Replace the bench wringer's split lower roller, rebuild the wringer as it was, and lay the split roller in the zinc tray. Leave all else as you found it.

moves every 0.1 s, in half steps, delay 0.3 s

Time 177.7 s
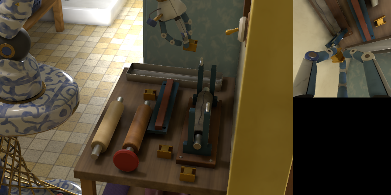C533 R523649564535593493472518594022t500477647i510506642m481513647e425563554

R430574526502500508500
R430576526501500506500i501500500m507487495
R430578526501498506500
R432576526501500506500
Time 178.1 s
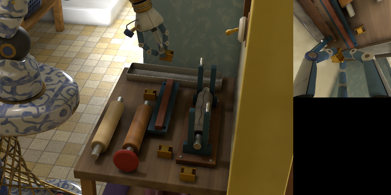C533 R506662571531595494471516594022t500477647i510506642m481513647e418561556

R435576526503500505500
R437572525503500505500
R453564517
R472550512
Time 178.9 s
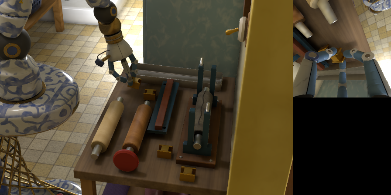C533 R481692580525597495470513595023t500477647i511506642m481513647e425563563

R500506500500498500500
R499516498
R499524498
R498524501
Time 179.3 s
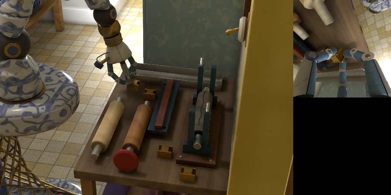C533 R480694580525597495470512595023t500477647i511506642m481513647e426564563

R498522501
R500518500
hold
R500502500
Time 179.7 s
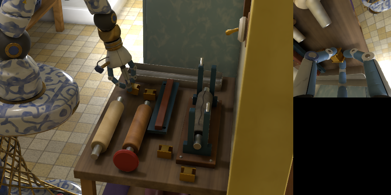C533 R480698580524597496469512594023t500477647i511506642m481513647e429566566

hold
hold
Rt500505498m504494498
Rt500499500m501500500
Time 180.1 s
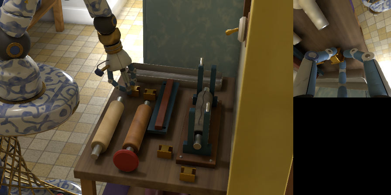C533 R480701580525597496469512594023t500477647i511506642m481513647e431567569

Ri501501500m499500500
Rt500498500i502501500m498500500
Rt500498500i503502501m498500500
Rt500498500m497501500
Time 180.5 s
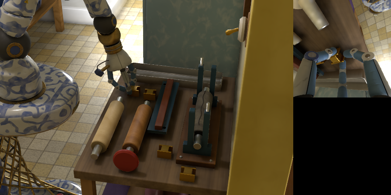C533 R480701580525597496469512594024t500476647i511506642m480514647e431567569

Rt500495499i509505502m495502499
Rt500496500i510506503
Rt500497500i510506503
Ri507504502m498500500
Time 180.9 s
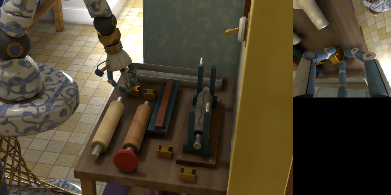C533 R480701580525597496469512594030t500473647i514508643m477514647e431567569

R504484498
R506456495i502502501
R512444487500508500500t500495500i506504501m495502500
R518456482503520501500t500489500i510506501m491505500
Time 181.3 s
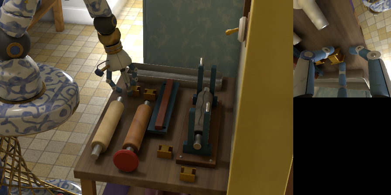C533 R480700580525597496469512594043t500470647i525514646m474516646e431567569

R528470477505530502500t500485500i514508500m487508500
R535472471505536502500t500484500i514508500m486508500
R537470468505538502500
R539468467505538502500
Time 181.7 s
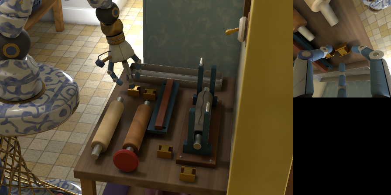C533 R483691578524597495478511597058t500462647i532518647m468518647e425563562

R539470467505538502500
R539470467505538502500
R539470467505538502500
R538468465505538502500
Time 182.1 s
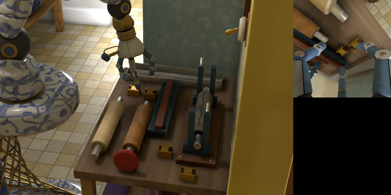C533 R491684571521598492506507600084t500449647i543525647m456525647e425563558

R536468466504538503500
R537470468504536503500
R539470467505536502500
R538470465504538500500
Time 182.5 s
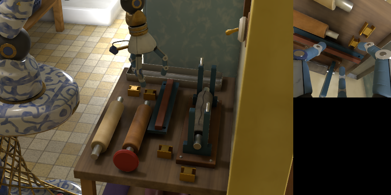C533 R499678563517598491534503594085t500449647i543525647m456525647e427564556

R536472468504538500500
R531476473505536502500
R529478474505538502500
R529482474505538502500
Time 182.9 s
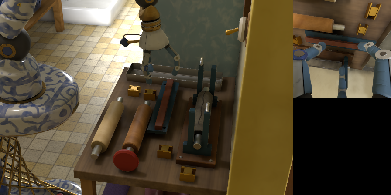C533 R507672556513599490558501581085t500449647i543525647m456525647e430565555

R529484474505538502500
R529488474505536502500
R535488471504536500500
R544490462504536500500e538522499
